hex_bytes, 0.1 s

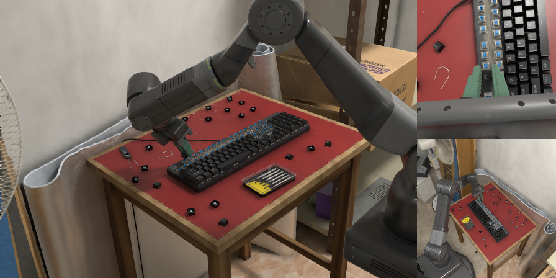R -91 654 1104, 35 88 32, 67 0 -74, 16. Base. Camera 710, -2 49 87, 100 5 0

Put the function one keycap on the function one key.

800800800800800800E11800800800
